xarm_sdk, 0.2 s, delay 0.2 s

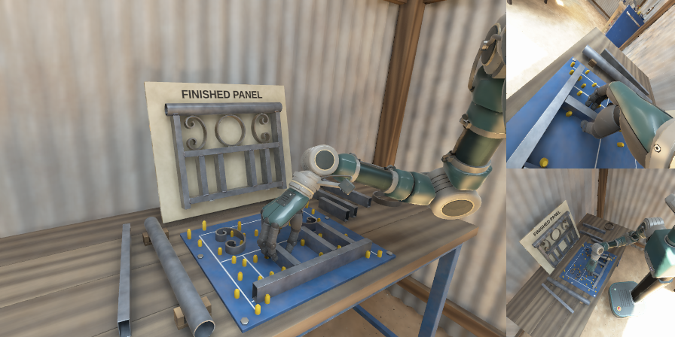R 411 -103 40, 0 2 -100, 57 82 2, 30, tips 15 25 125, 23 69 125, 6 69 126, -10 40 64, -22 40 58. Base. Camera 265 415 400, 37 -88 -30, -92 -40 3
arm.set_servo_cartesian([411.1, -103.0, 40.4, 179.1, -0.7, 145.5])
arm.set_gripper_position(262)
arm.move_thumb(14.9, 24.6, 124.7)
arm.move_index(23.4, 69.1, 125.4)
arm.move_middle(6.4, 69.2, 125.8)
arm.move_ring(-10.2, 39.9, 64.4)
arm.move_little(-22.2, 40.1, 57.8)
base.move(0.0, 0.0, 0.0)

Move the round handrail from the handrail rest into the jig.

arm.set_servo_cartesian([436.8, -88.4, 74.1, 179.1, -0.7, 145.5])
arm.set_gripper_position(326)
arm.move_thumb(14.9, 18.6, 124.7)
arm.move_index(23.4, 75.1, 125.4)
arm.move_middle(6.4, 75.2, 125.8)
arm.move_ring(-10.2, 39.9, 65.7)
arm.move_little(-21.1, 39.9, 59.0)
base.move(0.0, -0.1, 0.0)
